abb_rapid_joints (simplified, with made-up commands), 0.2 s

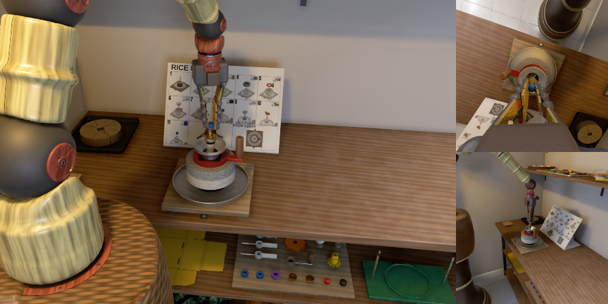R joints 28 25 32 79 0 44 144, 583 -298 247, 0 0 -100, -13 99 0, 16. Torso joints 397. Base. Camera -502 -225 840, 84 -10 -54, -11 -99 1
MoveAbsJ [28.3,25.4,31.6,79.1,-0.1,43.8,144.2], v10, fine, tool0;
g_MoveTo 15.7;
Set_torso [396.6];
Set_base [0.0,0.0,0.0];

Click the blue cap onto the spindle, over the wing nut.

MoveAbsJ [28.0,26.1,31.4,78.4,0.0,43.9,144.5], v40, fine, tool0;
g_MoveTo 0.4;
Set_base [-0.1,-0.1,0.0];
